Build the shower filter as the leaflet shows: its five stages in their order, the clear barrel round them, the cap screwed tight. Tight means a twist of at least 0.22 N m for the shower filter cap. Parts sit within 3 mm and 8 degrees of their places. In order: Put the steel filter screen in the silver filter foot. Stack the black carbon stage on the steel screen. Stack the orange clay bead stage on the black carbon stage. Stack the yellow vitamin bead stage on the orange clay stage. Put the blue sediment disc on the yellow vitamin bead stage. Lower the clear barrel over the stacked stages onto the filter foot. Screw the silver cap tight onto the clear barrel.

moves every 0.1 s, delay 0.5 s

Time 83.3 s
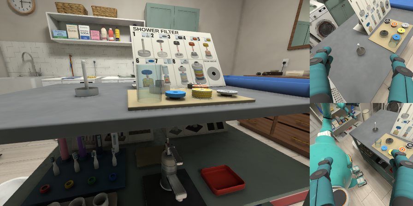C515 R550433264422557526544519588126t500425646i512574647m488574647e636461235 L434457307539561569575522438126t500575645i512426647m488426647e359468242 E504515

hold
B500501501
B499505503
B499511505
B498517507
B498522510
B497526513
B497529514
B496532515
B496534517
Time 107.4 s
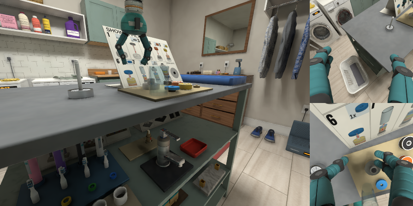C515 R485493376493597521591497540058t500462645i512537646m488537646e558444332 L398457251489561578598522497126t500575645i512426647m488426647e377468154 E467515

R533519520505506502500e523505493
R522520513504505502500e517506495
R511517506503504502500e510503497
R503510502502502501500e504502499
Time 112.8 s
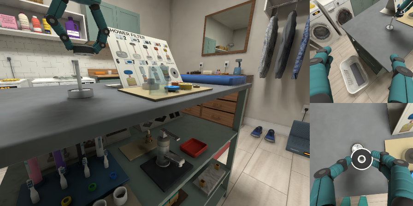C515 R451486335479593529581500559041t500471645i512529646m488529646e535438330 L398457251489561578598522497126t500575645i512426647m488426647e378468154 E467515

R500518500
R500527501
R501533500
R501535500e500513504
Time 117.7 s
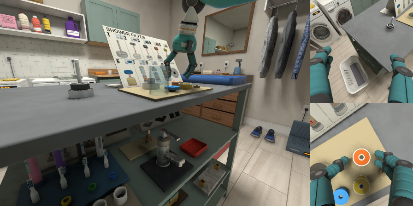C515 R524505379492593536597500522058t500462645i512537647m488537646e593448320 L398457251489561578598522497126t500575645i512426647m488426647e377468154 E467515

R501510500
hold
hold
hold
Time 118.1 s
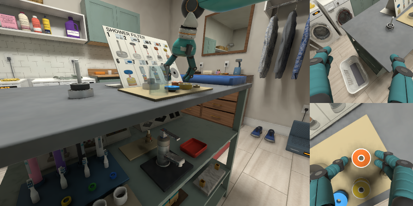C515 R524510379492593536597500522058t500462645i512537647m488537646e593448321 L398457251489561578598522497126t500575645i512426647m488426647e378468154 E467515

Rt500508500i500492500m500492500
Rt500512500i500488500m500488500
Rt500512500i500488500m500488500
Rt500503500i500497500m500497500
Rt500507498i500496499m500496499
Rt500512496i500492497m500492497
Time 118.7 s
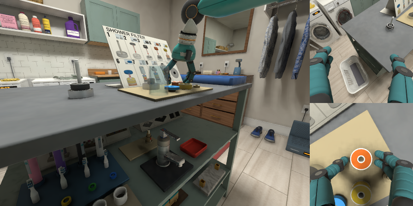C515 R524512379492593536597500522058t500462645i512537647m488537646e593449321 L398457251489561578598522497126t500575645i512426647m488426647e378468154 E467515

R500496500t500513496i500491497
R500487500t500514496i500489497m500489497
R498476499500498500500t500513497
R496466497500496500500
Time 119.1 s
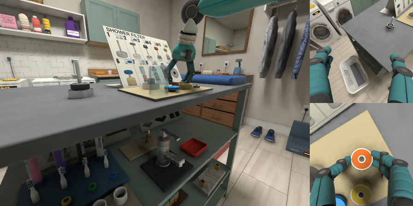C515 R524512379492593536597500522043t500469646i512529647m488529647e593449321 L398457251489561578598522497126t500575645i512426647m488426647e377468154 E467515

R489461492500494500500m500489498
R479464485500493499500
R468473478500492499500
R460483473500493500500
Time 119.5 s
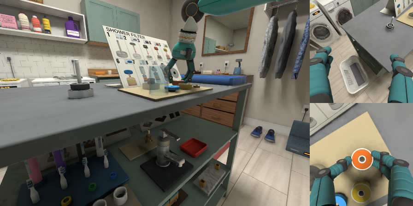C515 R524509379492593536597500523041t500471645i512529646m488529646e593448320 L398457251489561578598522497126t500575645i512426647m488426647e378468154 E467515

R457492471500493500500e475492511
R455495470500493500500
R456495470500494500500
R456496470499494500500
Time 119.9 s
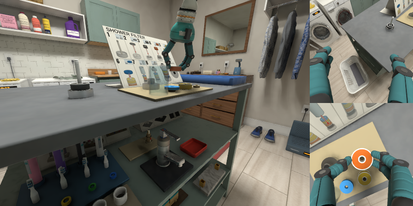C515 R517494375489593535595500531041t500471645i512529646m488529646e590445322 L398457251489561578598522497126t500575645i512426647m488426647e377468154 E467515

R456496470499493500500
R455496469500493500500e462493508
R455495469500493501500e461491505
R456495470500494501500e461491503
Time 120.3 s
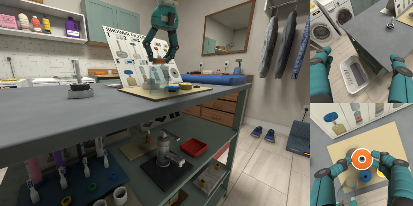C515 R499490362485593534591499541041t500471645i512529646m488529646e578442327 L398457251489561578598522497126t500575645i512426647m488426647e378468154 E467515

R458496471500494500500
R460496473500494500500
R466497476500495500500
R475497483500496501500
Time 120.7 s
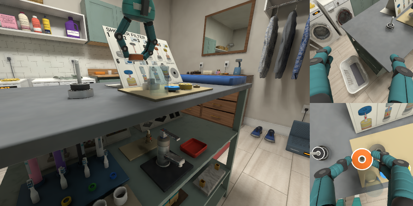C515 R479488349482593532587499550041t500471645i512529646m488529646e562440330 L398457251489561578598522497126t500575645i512426647m488426647e377468154 E467515

R486498491
R495499497
R499500499
hold
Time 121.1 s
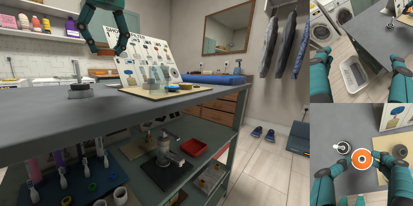C515 R461486337480593530582499557041t500471645i512529646m488529646e545437331 L398457251489561578598522497126t500575645i512426647m488426647e378468154 E467515

hold
R492501503499500499500
R482501506
R477502508498500499500
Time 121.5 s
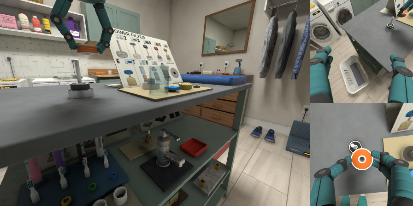C515 R456486334478593530581500559041t500471645i512529646m488529646e542437330 L398457251489561578598522497126t500575645i512426647m488426647e377468154 E467515

R478502508
R485504505
R493506502
R498507501
R500508500
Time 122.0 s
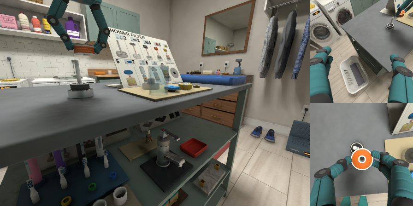C515 R451486335479594529581500559041t500471645i512529646m488529646e536438330 L398457251489561578598522497126t500575645i512426647m488426647e377468154 E467515

R500512500e502502501
R500518500e503504502
R500525500
R500529500
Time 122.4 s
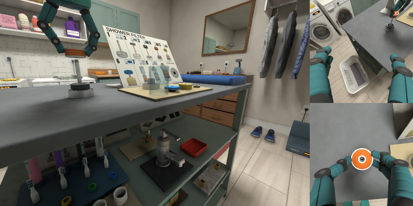C515 R446488337479594528581500559041t500471645i512529646m488529646e532440330 L398457251489561578598522497126t500575645i512426647m488426647e378468154 E467515

R500527500
R500520500
R500511500
hold
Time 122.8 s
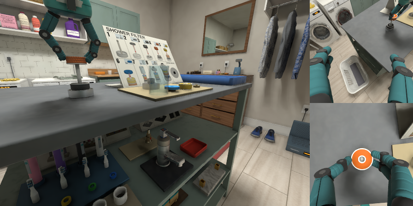C515 R446494337479594528581500559041t500471645i512529646m488529646e532442331 L398457251489561579598522497126t500575645i512426647m488426647e378468154 E467515

hold
Rt500510498i500492499m500492499
R500499500t500503500i500497500m500497500
Rt500499500i500501500m500501500
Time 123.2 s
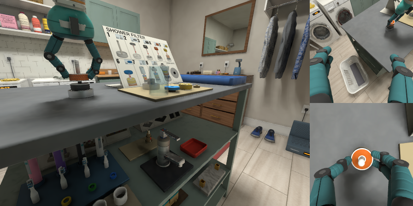C515 R446505337479594528581500559041t500471645i512529646m488529646e532447332 L398457251489561578598522497126t500575645i512426647m488426647e378469154 E467515

Rt500498500i500502500m500502500
R500499500t500497500i500503500m500503500
R500497500t500496500i500504500m500504500
R500491500t500494500i500506500m500506500
R500484500t500495500
R501473500
R504464501e504482495
R516463504500502500500t500499500i500501500e515480496
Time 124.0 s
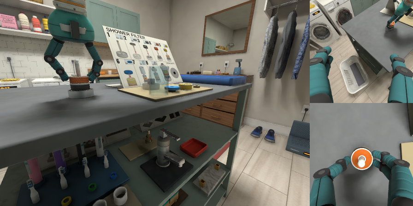C515 R446505337479594528581500559047t500467646i512532647m488532647e532447332 L398457251489561578598522497126t500575645i512426647m488426647e378469154 E467515

R530470508500504500500
R541484512500505500500
R548499514500506500500
R550507514500507500500
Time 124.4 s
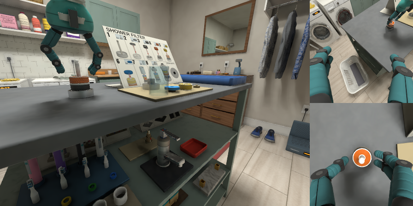C515 R446496337479594528581501559057t500462646i512537647m488537647e533442331 L398457251489561578598522497126t500575645i512426647m488426647e378469154 E467515

R551508514500507499500e548502498
R551508513500506499500
R551508513500506499500
R550509514499507500500
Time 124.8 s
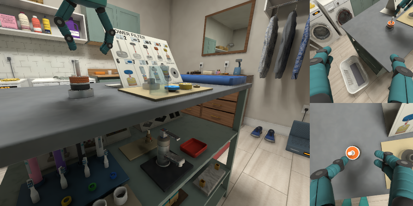C515 R460485341480594529584501555058t500462646i512537647m488537647e548438331 L398457251489561579598522497126t500575645i512426647m488426647e377468154 E467515

R550508515500507500500
R550508514500507499500
R550508513500506499500
R550509513500506500500
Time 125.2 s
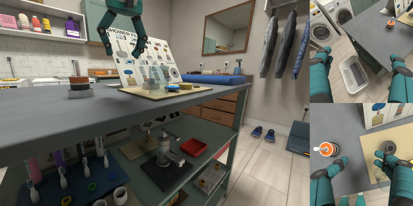C515 R482489347483594531589500546058t500462646i512537647m488537647e569440329 L398457251489561579598522497126t500575645i512426647m488426647e378469154 E467515

R550511514500506500500
R543517512500507499500
R535523510500507499500
R522523507500506500500
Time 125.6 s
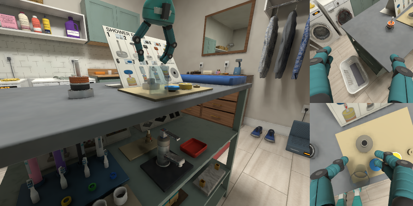C515 R504492352487594533593500537058t500462646i512537647m488537647e587444322 L398457251489561579598522497126t500575645i512426647m488426647e377469154 E467515

R510518503500504500500
R503511500
hold
hold
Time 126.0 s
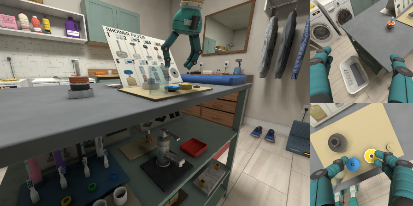C515 R523499357490594534596500528058t500462646i512537647m488537647e601446313 L398457251489561579598522497126t500575645i512426647m488426647e377469154 E467515

hold
R499508501
R499516501
R499518500
